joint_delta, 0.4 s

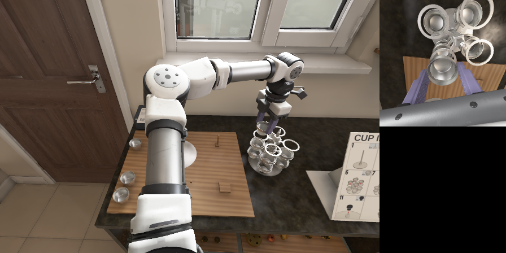R joints 4 109 98 82 71 85 4, 651 -413 191, 1 0 -100, -100 -3 -1, 50. Torso joints 642. Base. Head -15 43. Camera 250 -22 639, 71 -19 -68, -26 -97 0

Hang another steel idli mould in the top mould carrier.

R500496503503504494498490 B500500500
